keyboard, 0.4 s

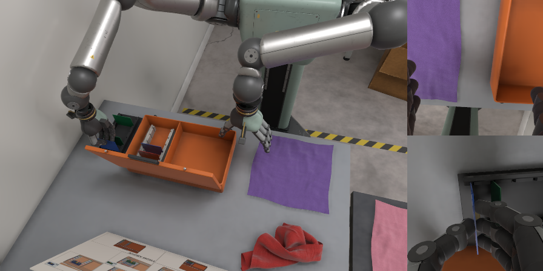R -432 812 545, -1 100 0, 28 1 96, 0, tips 0 -8 145, 23 7 147, 0 7 146, -23 7 146. L 66 741 478, 0 100 0, -96 0 29, 126, tips 0 76 145, 23 -74 147, 0 -74 147, -23 -74 147. Base. Camera 896, -7 83 55, 100 9 0

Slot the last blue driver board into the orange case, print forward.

R> d1 r38
